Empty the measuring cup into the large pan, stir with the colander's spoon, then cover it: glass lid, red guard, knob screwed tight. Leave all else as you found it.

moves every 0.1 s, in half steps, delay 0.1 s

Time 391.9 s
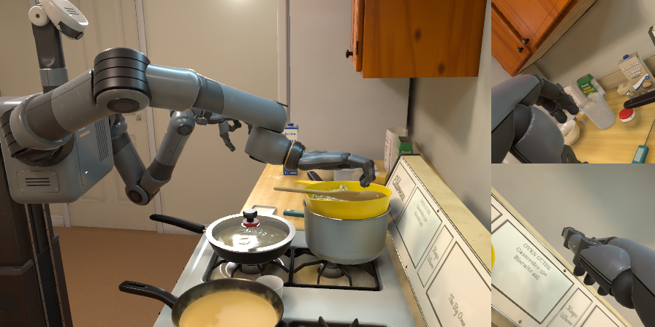C516 R556579471552582478583445491000t567595579i527581605m506584611r484579605e449515434 L494576583542588523424548456065t517494624i527413624m506412625r487460567e410616590

R417476429507516505500
R406486422510518505500
R401492419510520505500
R397494417508522506500
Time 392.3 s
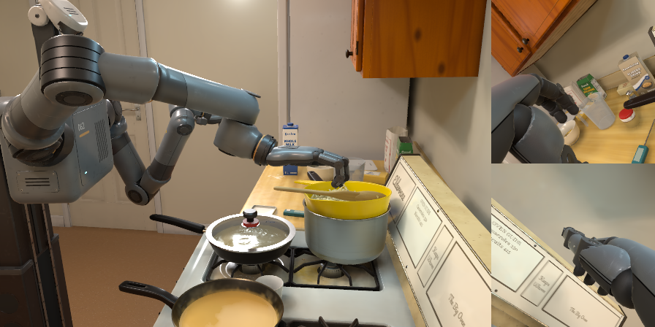C516 R537574455548585477582448478000t567595579i527581605m506584611r484579605e435510420 L494576583542588523424548456065t517494624i527413624m506412625r487460567e410616590

R395494419508522506500
R395492419508522506500
R395492419508522506500
R401494422510522505500
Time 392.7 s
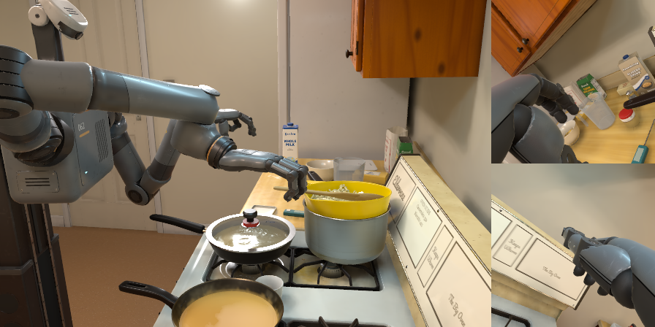C516 R514573437541588476579452461000t567595579i527581605m506584611r484579605e414512405 L494576583542588523424548456065t517494624i527413624m506412625r487460567e410616590

R413496430507518505500
R430496444504514505500
R452496463504512505500
R473498478503508503500
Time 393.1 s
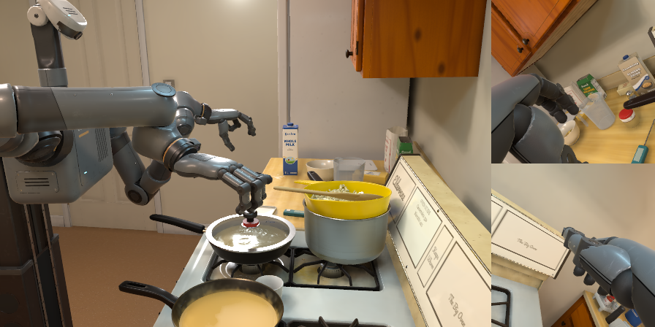C516 R496572423536590476575457449000t567595579i527581605m506584611r484579605e390522397 L494575582542588523424548456065t517494624i527413624m506412625r487460567e410616590

R489500491
hold
hold
hold
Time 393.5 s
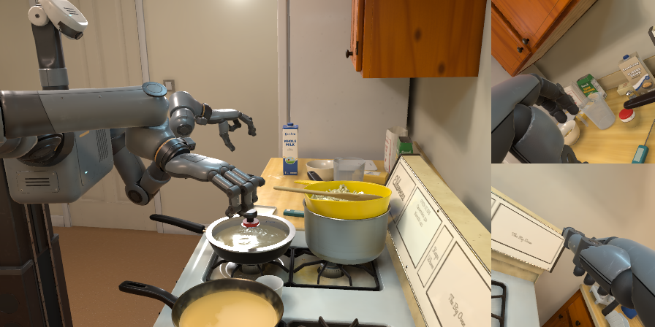C516 R493572422534591476574458447000t567595579i527581605m506584611r484579605e385524396 L494576583542588523424548456065t517494624i527413624m506412625r487460567e410616590

hold
hold
hold
hold
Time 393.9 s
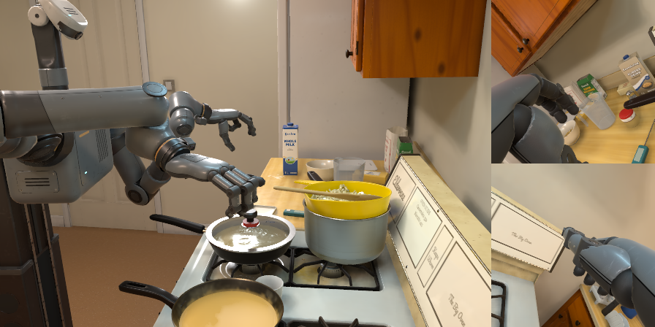C516 R493572422534591475574458447000t567595579i527581605m506584611r484579605e385524396 L494575583542588523424548456065t517494624i527413624m506412625r487460567e410616590

hold
hold
hold
hold
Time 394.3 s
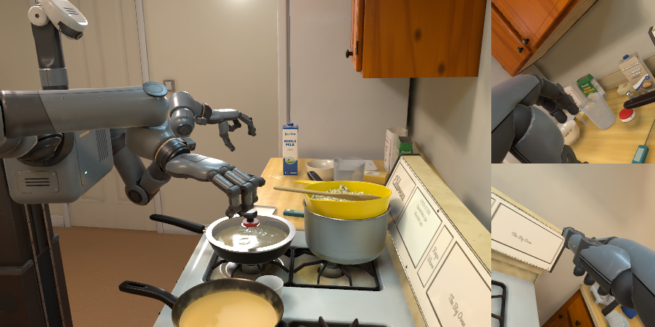C516 R493572422534591475574458447000t567595579i527581605m506584611r484579605e385524396 L494575583542588523424548456065t517494624i527413624m506412625r487460567e410616590

hold
hold
hold
hold
